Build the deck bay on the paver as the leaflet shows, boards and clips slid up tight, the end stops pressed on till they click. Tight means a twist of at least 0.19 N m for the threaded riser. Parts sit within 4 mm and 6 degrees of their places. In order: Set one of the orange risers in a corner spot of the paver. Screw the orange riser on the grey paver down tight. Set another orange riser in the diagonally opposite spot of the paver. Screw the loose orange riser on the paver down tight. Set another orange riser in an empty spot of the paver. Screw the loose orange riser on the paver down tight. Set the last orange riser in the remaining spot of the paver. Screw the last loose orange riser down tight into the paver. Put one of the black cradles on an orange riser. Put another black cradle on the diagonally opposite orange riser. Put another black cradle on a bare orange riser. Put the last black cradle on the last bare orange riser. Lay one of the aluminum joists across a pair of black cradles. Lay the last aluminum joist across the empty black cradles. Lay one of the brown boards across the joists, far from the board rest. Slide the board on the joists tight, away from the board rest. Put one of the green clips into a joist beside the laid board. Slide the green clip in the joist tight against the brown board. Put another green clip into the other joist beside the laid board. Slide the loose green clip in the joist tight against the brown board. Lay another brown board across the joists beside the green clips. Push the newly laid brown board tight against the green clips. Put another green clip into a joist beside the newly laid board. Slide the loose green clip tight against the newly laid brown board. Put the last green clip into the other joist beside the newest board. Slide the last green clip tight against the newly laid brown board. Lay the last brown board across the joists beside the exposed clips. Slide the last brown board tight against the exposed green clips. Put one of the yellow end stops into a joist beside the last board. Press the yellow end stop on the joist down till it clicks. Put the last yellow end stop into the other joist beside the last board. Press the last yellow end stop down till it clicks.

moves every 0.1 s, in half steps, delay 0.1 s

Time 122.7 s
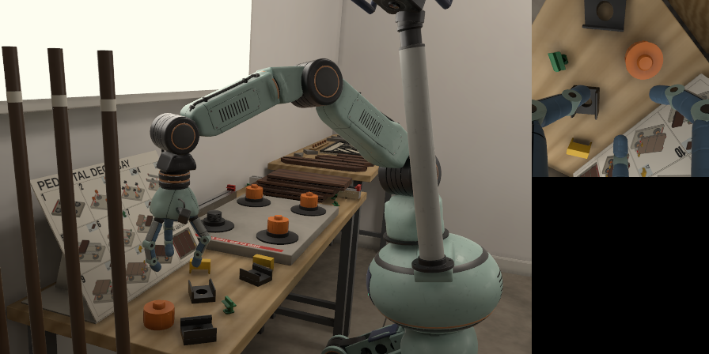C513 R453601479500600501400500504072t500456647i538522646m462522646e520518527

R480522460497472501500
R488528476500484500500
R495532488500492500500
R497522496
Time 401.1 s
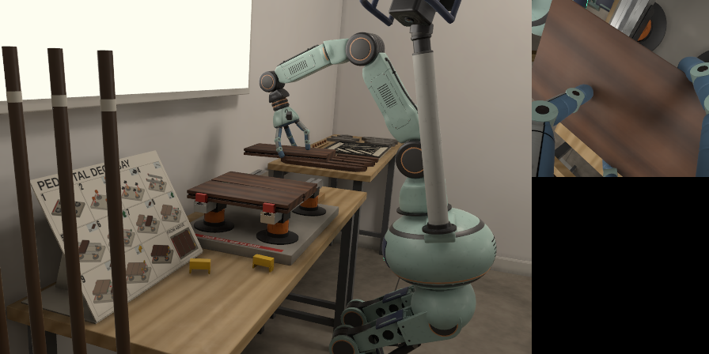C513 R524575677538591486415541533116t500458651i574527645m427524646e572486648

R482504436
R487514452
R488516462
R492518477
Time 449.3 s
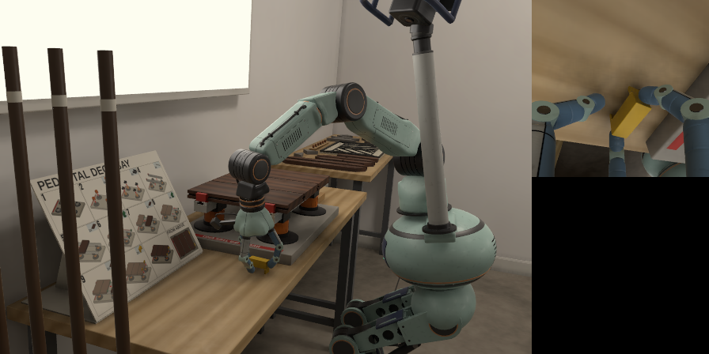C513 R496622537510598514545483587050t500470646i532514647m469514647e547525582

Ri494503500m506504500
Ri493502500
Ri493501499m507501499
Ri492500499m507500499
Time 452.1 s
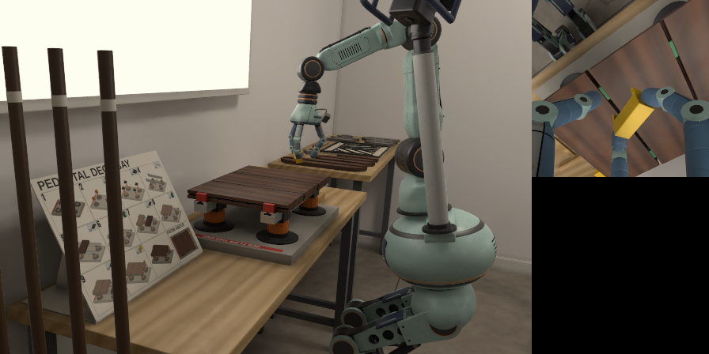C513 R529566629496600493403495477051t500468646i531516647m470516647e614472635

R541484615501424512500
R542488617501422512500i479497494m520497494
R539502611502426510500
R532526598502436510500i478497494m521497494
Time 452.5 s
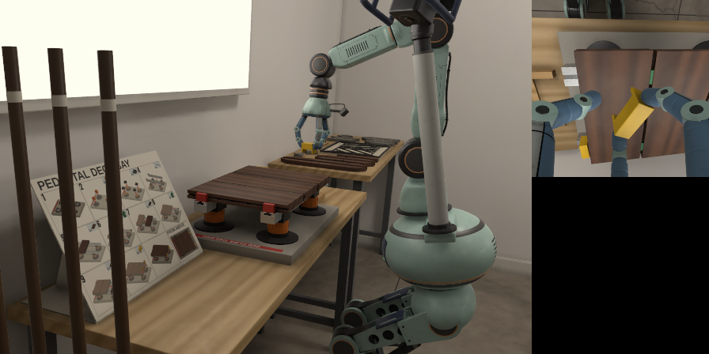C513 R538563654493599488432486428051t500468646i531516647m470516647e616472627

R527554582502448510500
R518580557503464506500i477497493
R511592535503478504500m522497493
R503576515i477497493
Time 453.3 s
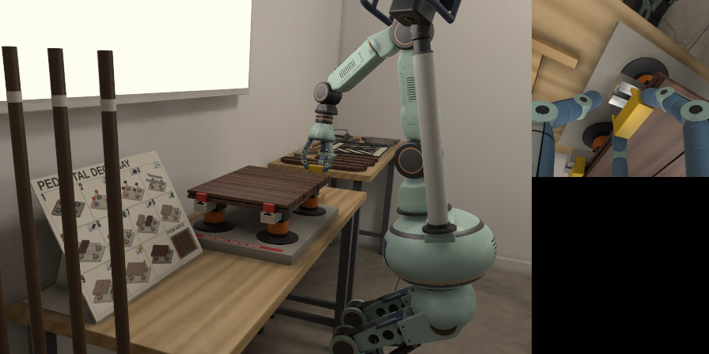C513 R544586671492599486465484408051t500468646i530516647m470516647e603473633

Rm524497492
R498504499i474497491
R497516496498500499500m525498492
R498524495
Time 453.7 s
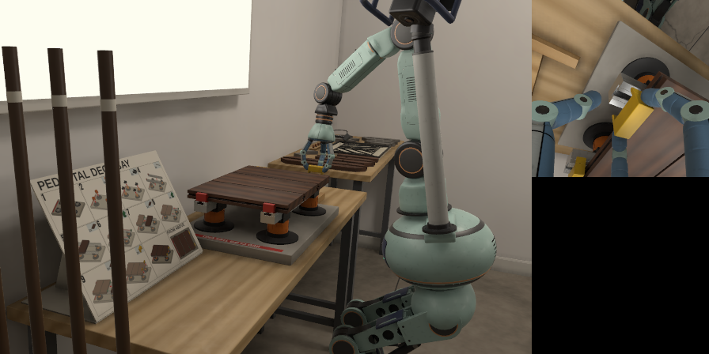C513 R544587670492599485465483408051t500468646i530516647m470516647e602473634

R499524497497500501500i473497491
R501520498m526497491
R500518500
R500516500i472497490
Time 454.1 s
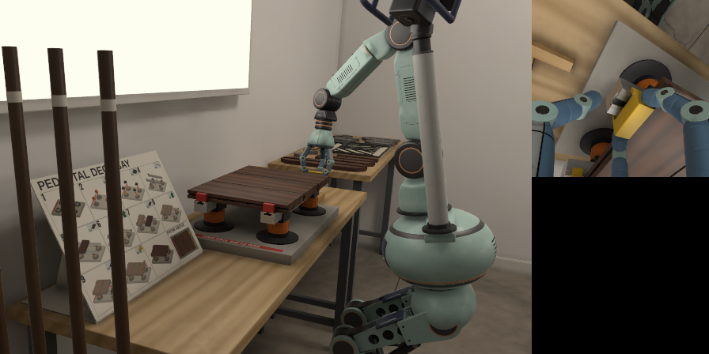C513 R544592670492598484465482408051t500468646i530516647m470516647e599474636

Rm527497491
hold
Ri471496489m527497490
Rm528497490
Rt500490500i479502492m519502493
Rt500489500i481503492m518503493
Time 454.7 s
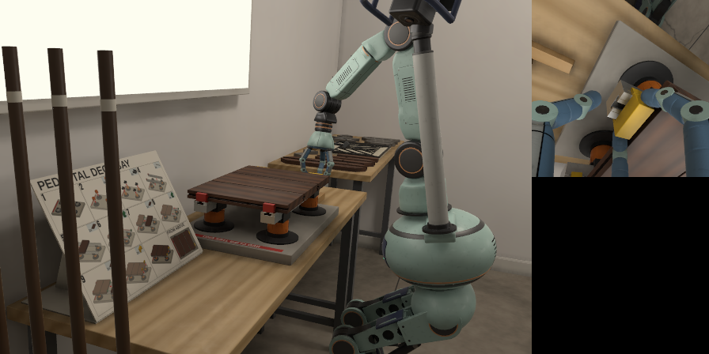C513 R544593670492598484465482408051t500468647i530516647m470517647e599474636

Rt500491500i482504493m517504493
Ri483504494m516503494
R498500499i485504495m514503495
Ri486504496m513503496
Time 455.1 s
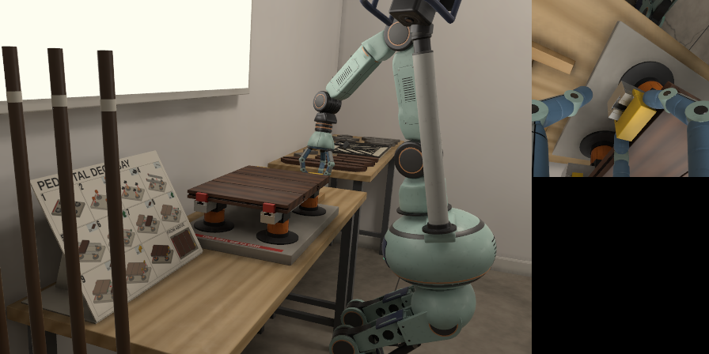C513 R544593670492598484465482408060t500458647i530519645m470520645e598474637

Ri487503496m512503497
Ri487503497m511503498
Ri488503498m509503499
R499500497i490504498m508503499
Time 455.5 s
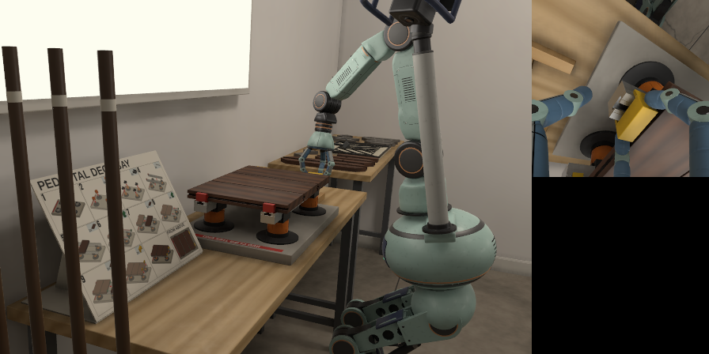C513 R544593670492598484465482408061t500458647i531520645m470520645e598474637

R500500500i491504499m507503499
Ri492503499m506503500
R499500502i493503500m505503500
Ri494503500m504502500
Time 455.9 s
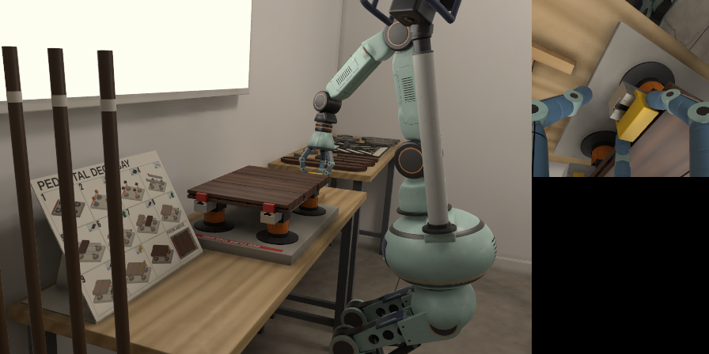C513 R544593671492598484465482408063t500458647i531522645m469522646e598474637

R500498500i495502500m503502500
R500492500m502502500
R500484500503500499500i496501499m501502500
R498478499506500497500i497501499m501501500
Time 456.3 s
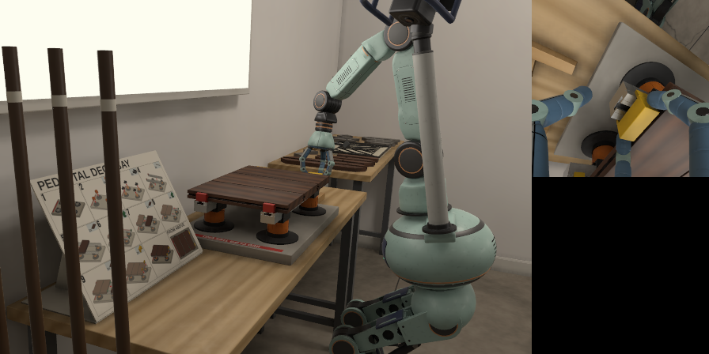C513 R544592671492598484465482408065t500458647i531524646m468524646e599474636

R497478496509500496500i498501500m501500500
R498480495510500494500i499501500m501500500
R500482496507500495500i500501500m500499500
R499490497504500497500m499499500
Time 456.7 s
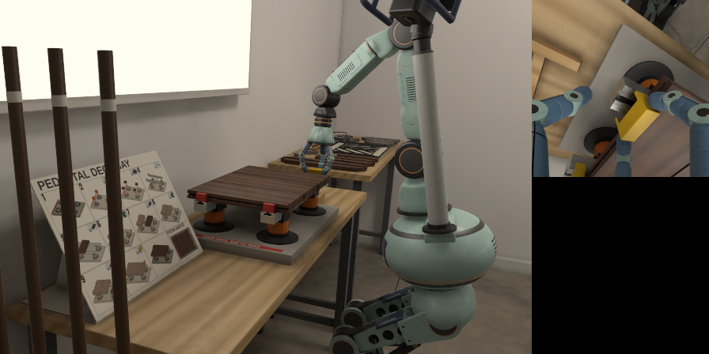C513 R544587670495599491464490407066t500458647i531525646m467524647e603473633

Ri501500500m498499500
Ri502499500m498498500
Ri504496500m498498500
Ri505496500m498499500
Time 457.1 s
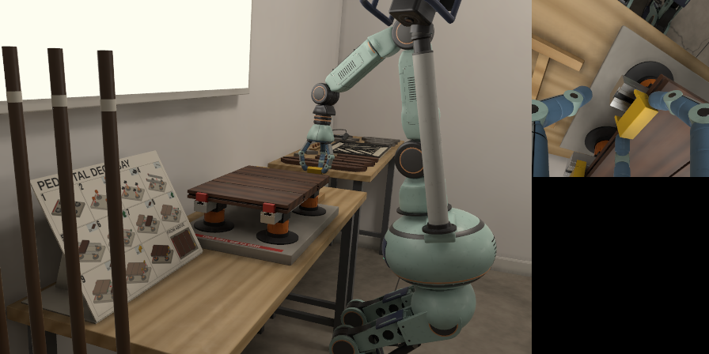C513 R544587670496600492464491407067t500458647i532524646m465522647e603473633

hold
hold
R498500499496500500500m499500500
R496500500490500502500
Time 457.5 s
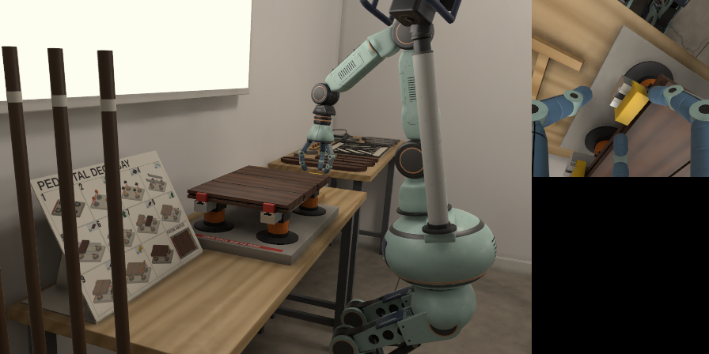C513 R544587670496600492464491407068t500458647i537521646m464521647e603473633

R493500501489500503500
R494498499491500504500
hold
R500500500497500501500
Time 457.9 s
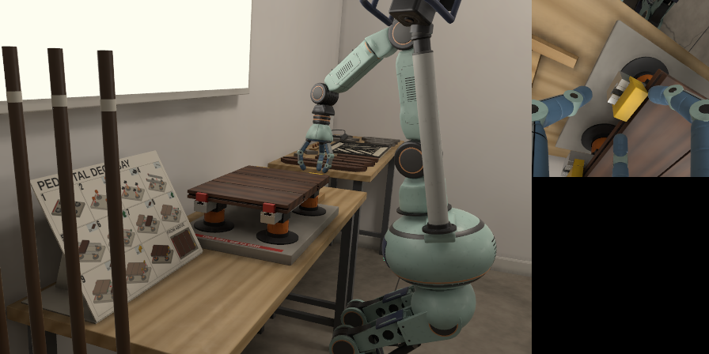C513 R542586670493599484464483408069t500458647i537521646m463521647e601474634

hold
hold
hold
R500508500
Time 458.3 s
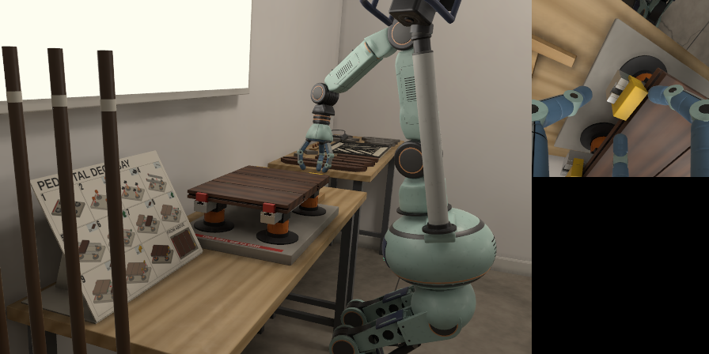C513 R542587670493598484465482408069t500458647i537521646m463521647e601474635

R500518500
R500522500
R500520500
R501526498
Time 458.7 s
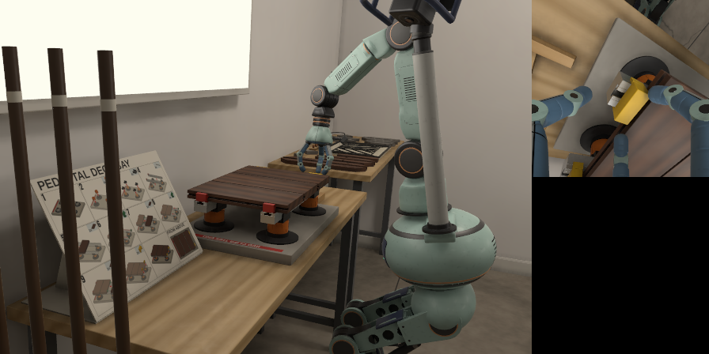C513 R542589670492598484465482408069t500458647i537521646m464522645e600474636

R502530496
R502528496i500501501m498497504
R503526495m497496505
Ri499502501m497496506
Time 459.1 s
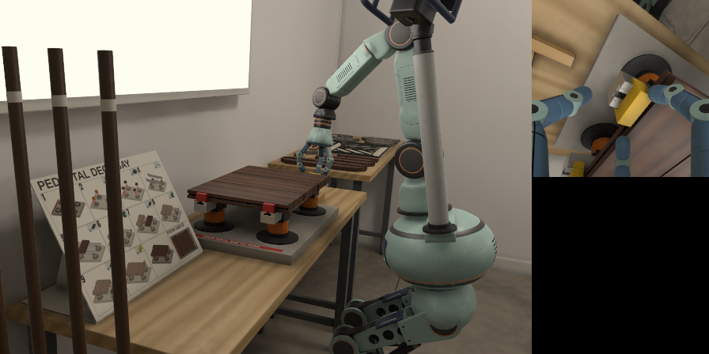C513 R542590670489598483465480408069t500458647i538520646m465524643e599474636

Rm496495506
Rt500506500i499502500m501494505
Rt500501500i497500500m498497503
Rt500505499i492497499m504494502
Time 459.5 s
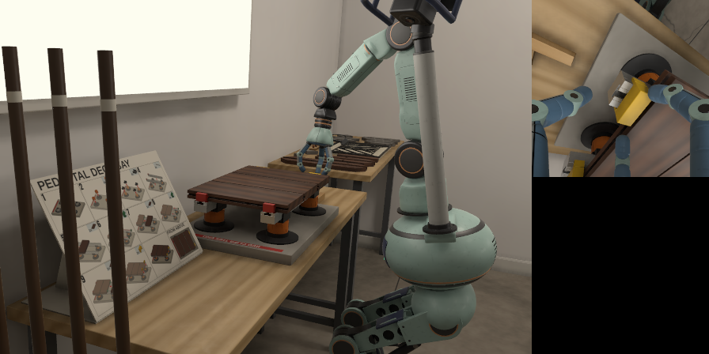C513 R542590670489598483465480408067t500460647i538520647m465523644e600474636

Rt500503499i491497499
Rt500505499i490496498m506493502
hold
hold
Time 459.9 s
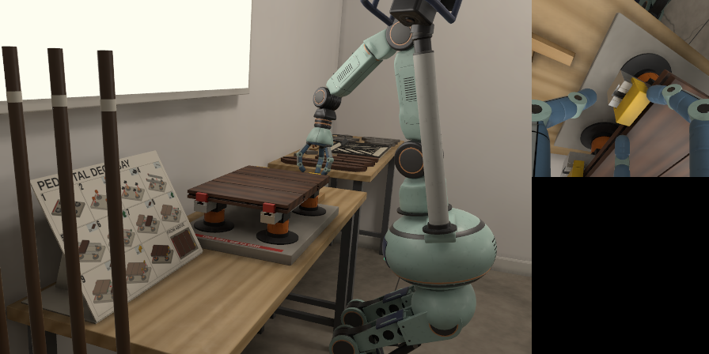C513 R542590670489598483465480409063t500464646i536519646m465523643e599474636

Ri492497499
hold
hold
hold
R504526497
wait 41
R504524497
R504522497
R504520497
Rm506494502
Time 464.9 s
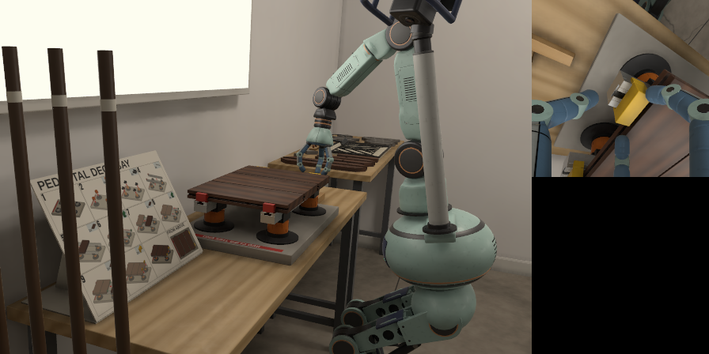C513 R542590670489598483465480409062t500465645i535518646m465523643e600474636

R502520496
hold
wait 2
R504524497
R504526497
